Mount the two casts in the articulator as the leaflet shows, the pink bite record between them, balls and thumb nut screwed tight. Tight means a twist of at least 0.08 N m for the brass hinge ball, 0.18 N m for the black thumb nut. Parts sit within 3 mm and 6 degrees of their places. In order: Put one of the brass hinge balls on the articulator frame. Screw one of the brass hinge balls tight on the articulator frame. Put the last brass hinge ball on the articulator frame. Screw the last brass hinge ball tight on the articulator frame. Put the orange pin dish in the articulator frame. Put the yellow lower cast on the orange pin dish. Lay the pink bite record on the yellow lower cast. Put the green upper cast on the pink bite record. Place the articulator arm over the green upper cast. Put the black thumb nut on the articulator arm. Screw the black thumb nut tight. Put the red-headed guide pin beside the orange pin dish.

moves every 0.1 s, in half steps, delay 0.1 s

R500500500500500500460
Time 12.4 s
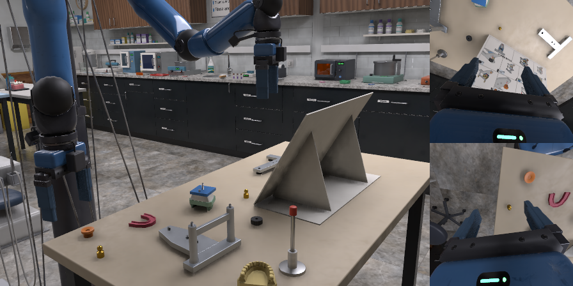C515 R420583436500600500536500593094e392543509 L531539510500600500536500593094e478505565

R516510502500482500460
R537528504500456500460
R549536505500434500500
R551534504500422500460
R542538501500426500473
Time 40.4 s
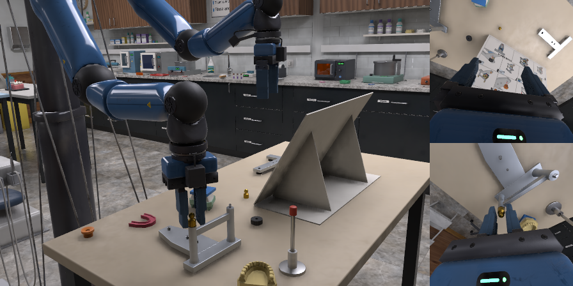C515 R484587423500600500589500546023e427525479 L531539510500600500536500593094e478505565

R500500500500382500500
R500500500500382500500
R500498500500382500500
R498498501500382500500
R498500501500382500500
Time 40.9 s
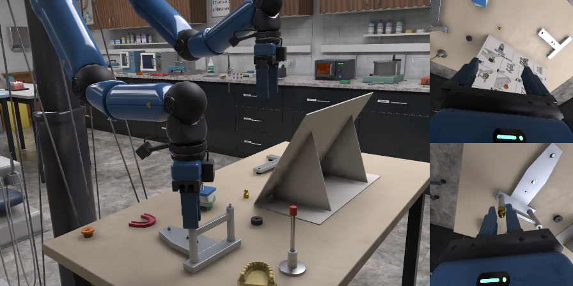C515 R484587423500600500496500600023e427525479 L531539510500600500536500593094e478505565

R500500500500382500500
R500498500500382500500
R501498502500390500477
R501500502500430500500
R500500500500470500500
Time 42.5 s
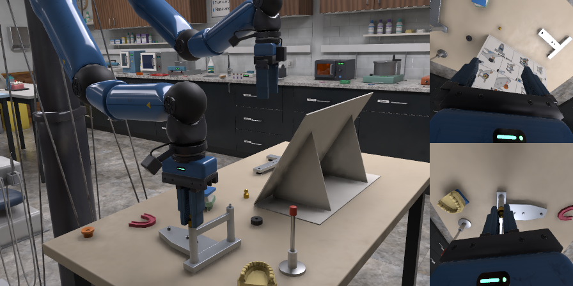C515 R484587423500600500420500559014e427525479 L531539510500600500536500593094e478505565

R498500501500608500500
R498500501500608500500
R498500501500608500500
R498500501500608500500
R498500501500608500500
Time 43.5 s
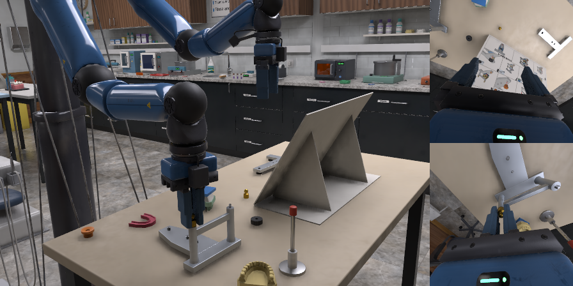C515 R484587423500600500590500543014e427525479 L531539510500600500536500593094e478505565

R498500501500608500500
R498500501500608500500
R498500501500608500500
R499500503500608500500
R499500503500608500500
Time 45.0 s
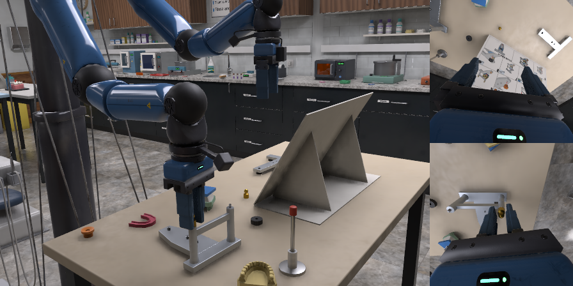C515 R484587423500600500447500415023e427525479 L531539510500600500536500593094e478505565

hold
hold
R500498500500450500500
R500498500500400500500
R498500501500386500500
R498500501500384500500
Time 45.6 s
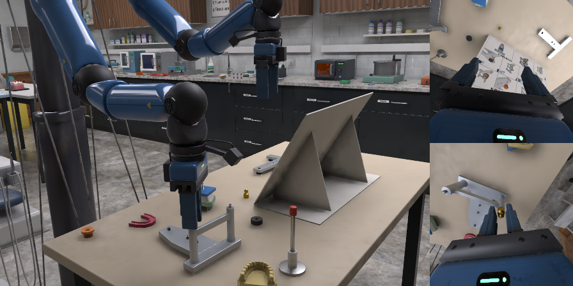C515 R484587423500600500492500400023e427525479 L531539510500600500536500593094e478505565

R500498500500384500500
R500498500500384500500
R500498500500384500500
R498500501500382500500
R500500500500382500500
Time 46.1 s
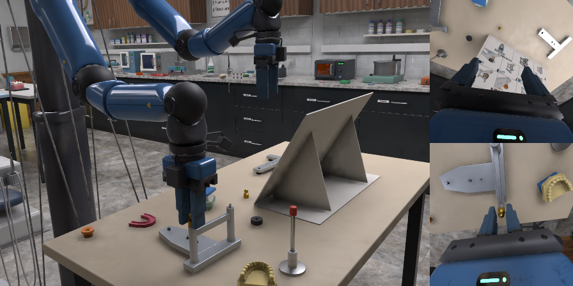C515 R484587423500600500586500448023e427525479 L531539510500600500536500593094e478505565

R500498500501384502500
R500498500501384502500
R500500500500384500500
R498500501500384500500
R498498501500384500500
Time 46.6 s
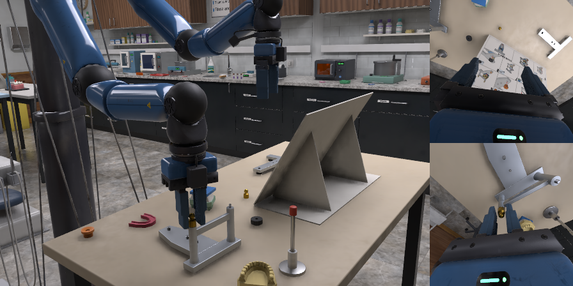C515 R484587423500600500584500554023e427525479 L531539510500600500536500593094e478505565

R500498500500384500500
R500500500500384500500
R500500500500384500500
R500500500500382500500
R500498500500384500500
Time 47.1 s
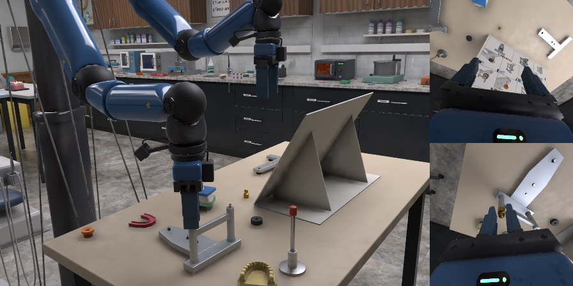C515 R484587423500600500489500599023e427525479 L531539510500600500536500593094e478505565

R500498500500384500500
R500498500500384500500
R499500503498390501477
R499500503498428501500
R500500500500470500500
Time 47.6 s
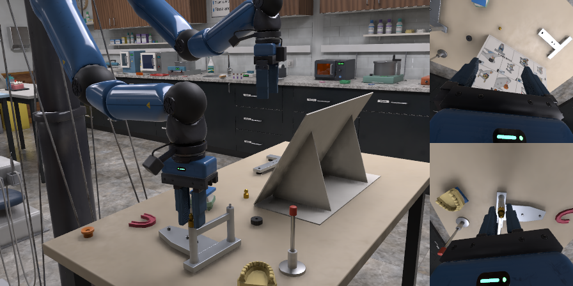C515 R484587423500600500409500540023e427525479 L531539510500600500536500593094e478505565

hold
R500498500500498500500
hold
hold
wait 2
R500500500500544500500
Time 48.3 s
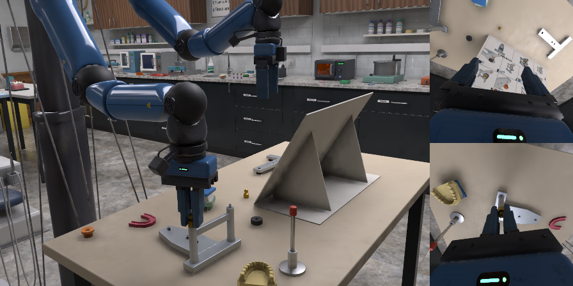C515 R484587423500600500406500534014e427525479 L531539510500600500536500593094e478505565

R500500500500586500500
R500500500500600500500
R500500500500602500500
R498500501500602500500
R498500501500602500500
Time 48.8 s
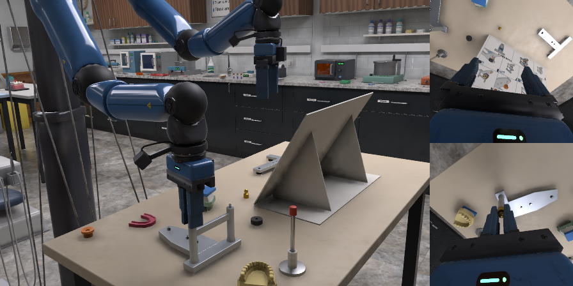C515 R484587423500600500451500587014e427525479 L531539510500600500536500593094e478505565

R498500501500602500500
R498500501500602500500
R498500501500602500500
R498500501500602500500
R498500501500602500500
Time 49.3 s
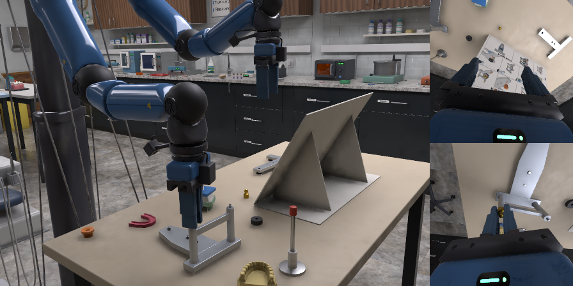C515 R484587423500600500544500590014e427525479 L531539510500600500536500593094e478505565

R498500501500602500500
R498500501500602500500
R498500501500602500500
R499500503500602500500
R499500503500600500500
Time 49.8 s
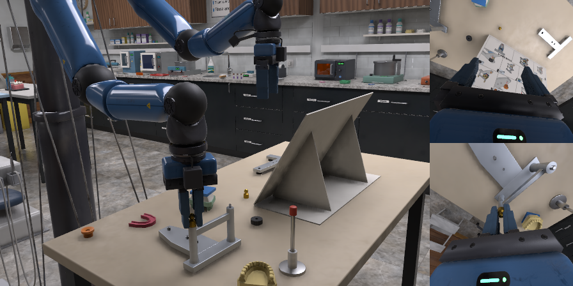C515 R484587423500600500599500514014e427525479 L531539510500600500536500593094e478505565

R499500503500602500500
R499500503500602500500
R499500503500602500500
R499500503500600500500
R501500502500594500500
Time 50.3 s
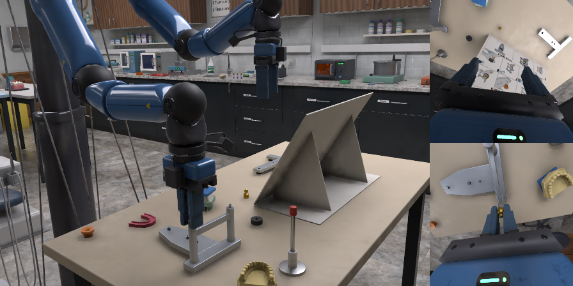C515 R484587423500600500567500426014e427525479 L531539510500600500536500593094e478505565

R501500502500586500500
R500500500500580500500
R498500501500576500500
R498500501500570500500
R498500501500564500500
